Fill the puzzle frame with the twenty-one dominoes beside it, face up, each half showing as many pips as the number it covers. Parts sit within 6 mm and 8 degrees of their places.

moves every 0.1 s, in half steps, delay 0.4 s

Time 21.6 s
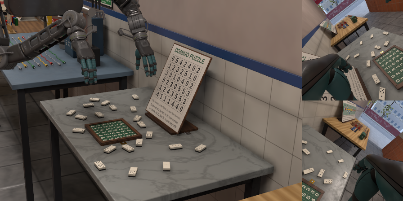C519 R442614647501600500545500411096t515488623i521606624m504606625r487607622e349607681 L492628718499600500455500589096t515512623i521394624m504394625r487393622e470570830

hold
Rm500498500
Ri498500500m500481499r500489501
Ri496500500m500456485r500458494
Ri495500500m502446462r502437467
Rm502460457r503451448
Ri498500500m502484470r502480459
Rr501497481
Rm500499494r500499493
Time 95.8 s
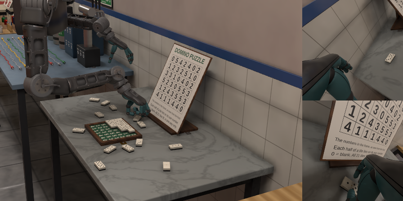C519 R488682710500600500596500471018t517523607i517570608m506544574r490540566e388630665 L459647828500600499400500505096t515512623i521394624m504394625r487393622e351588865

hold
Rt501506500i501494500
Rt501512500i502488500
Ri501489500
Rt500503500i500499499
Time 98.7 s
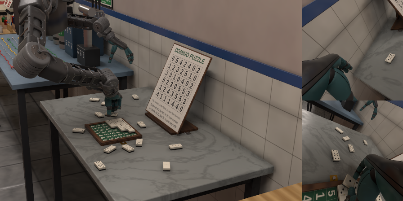C519 R459673694501600500513500599011t517528607i518564608m506545563r490543556e398591612 L459647828500600499400500505096t515512623i521394624m504394625r487393622e351588865

R482514491500470502500
R491510496500486502500
hold
hold
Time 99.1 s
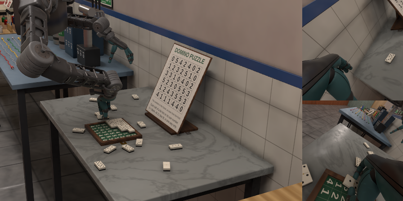C519 R451674689501600500464500593011t517528607i518564608m506545563r490543556e401590612 L459647828500600499400500505096t515512623i521394624m504394625r487393622e351588865

hold
R500506500497498496500
R500510498496494491500
R498514500
R500514500
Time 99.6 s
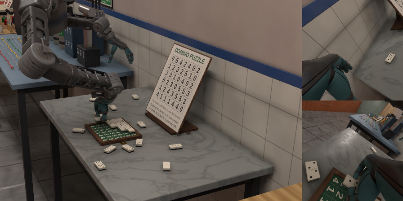C519 R449676688500600500455500589011t517528607i518564608m506545563r490543556e402592613 L459647828500600499400500505096t515512623i521394624m504394625r487393622e351588865

R505510505
R507506507
R505510503
R502512502
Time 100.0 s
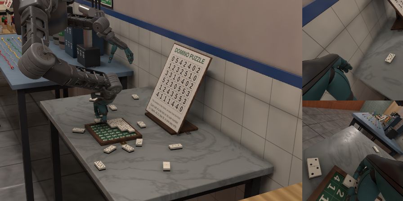C519 R449678688504600499453503588011t517528607i518564608m506545563r490543556e402592614 L459647828500600499400500505096t515512623i521394624m504394625r487393622e351588865

R503508504
R501502504
hold
R503500504
